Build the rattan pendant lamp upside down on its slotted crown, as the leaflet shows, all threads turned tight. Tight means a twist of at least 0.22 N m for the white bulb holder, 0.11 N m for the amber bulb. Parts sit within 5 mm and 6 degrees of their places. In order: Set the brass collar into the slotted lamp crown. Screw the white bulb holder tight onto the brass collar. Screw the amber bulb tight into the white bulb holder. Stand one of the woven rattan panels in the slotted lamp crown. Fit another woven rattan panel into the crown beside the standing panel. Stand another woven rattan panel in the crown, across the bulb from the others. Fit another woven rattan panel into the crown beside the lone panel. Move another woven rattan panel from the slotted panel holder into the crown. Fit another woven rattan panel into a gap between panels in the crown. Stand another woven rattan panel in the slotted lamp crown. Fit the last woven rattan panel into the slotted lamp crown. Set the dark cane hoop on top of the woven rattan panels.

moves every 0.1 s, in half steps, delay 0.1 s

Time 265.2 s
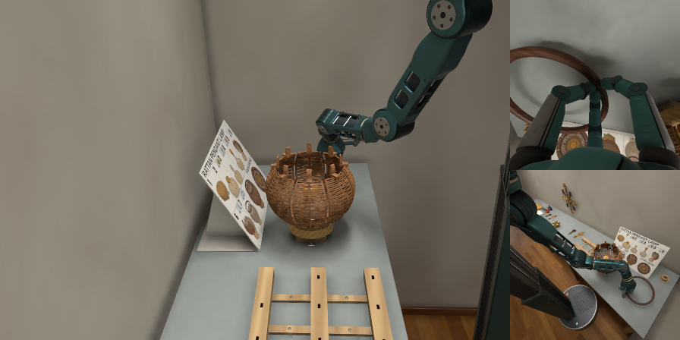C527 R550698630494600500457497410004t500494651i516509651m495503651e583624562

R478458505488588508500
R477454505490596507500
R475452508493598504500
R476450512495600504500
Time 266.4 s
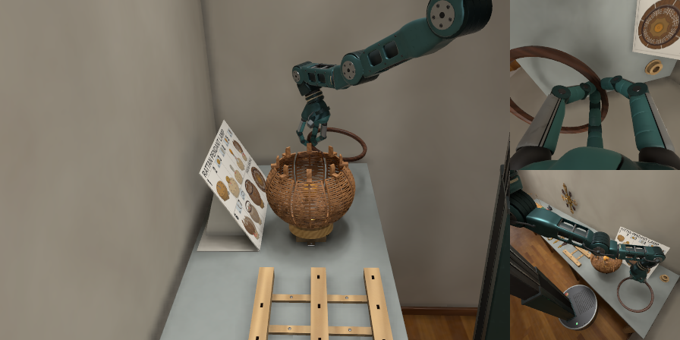C527 R537668640489598517442480579004t500494651i516509651m495503651e567593589

R498444520489598506500
R501444516487598504500
R505444509480596504500
R506446500474594504500
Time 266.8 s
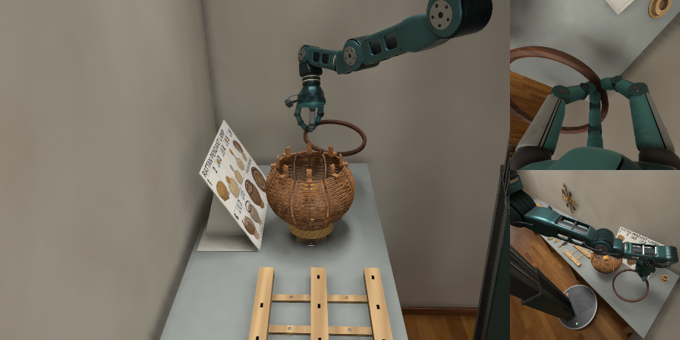C527 R537656644497599514509486599004t500494651i516509651m495503651e570585595

R505448490469592501500
R503456478466588498500
R501464462468580498500
R499470450474572498500
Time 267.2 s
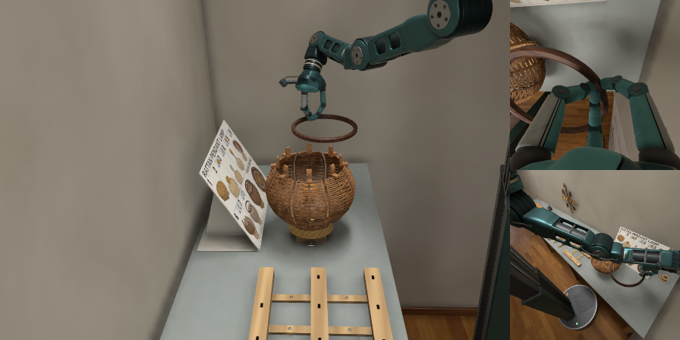C527 R537645639499599490573508568004t500494651i516509651m495503651e577589597

R498476435482558497500
R498480427489548497500
R499482418495542497500
R501482410501538497500
